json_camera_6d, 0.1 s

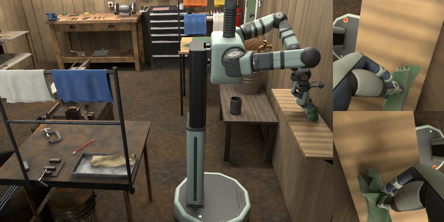R 768 -30 1543, 76 38 53, -55 81 20, 0, tips 9 29 106, 19 41 105, 3 43 107, -11 38 102. L 784 -79 1631, 69 72 -9, 48 -55 -68, 0, tips 16 -31 107, 17 -46 106, 1 -41 106, -10 -37 102. Base. Camera 1724, -4 -88 -47
{"right": {"position": [0.768, -0.030, 1.543], "rotation": [0.353, 0.437, -0.827, -0.548, 0.813, 0.196], "gripper": 0.000, "thumb": [0.009, 0.029, 0.106], "index": [0.019, 0.041, 0.105], "middle": [0.003, 0.043, 0.107], "ring": [-0.011, 0.038, 0.102]}, "left": {"position": [0.784, -0.079, 1.631], "rotation": [0.540, -0.424, 0.727, 0.484, -0.549, -0.681], "gripper": 0.000, "thumb": [0.016, -0.031, 0.107], "index": [0.017, -0.046, 0.106], "middle": [0.001, -0.041, 0.106], "ring": [-0.010, -0.037, 0.102]}, "base": [0.000, 0.000, 0.000]}

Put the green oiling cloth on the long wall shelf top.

{"right": {"position": [0.758, -0.023, 1.547], "rotation": [0.353, 0.438, -0.827, -0.548, 0.813, 0.196], "gripper": 0.000, "thumb": [0.014, 0.051, 0.099], "index": [0.017, 0.031, 0.101], "middle": [0.004, 0.035, 0.103], "ring": [-0.010, 0.039, 0.102]}, "left": {"position": [0.772, -0.072, 1.636], "rotation": [0.533, -0.426, 0.731, 0.488, -0.551, -0.677], "gripper": 0.000, "thumb": [0.017, -0.067, 0.089], "index": [0.016, -0.024, 0.097], "middle": [0.005, -0.032, 0.101], "ring": [-0.010, -0.035, 0.101]}, "base": [0.000, 0.000, 0.000]}
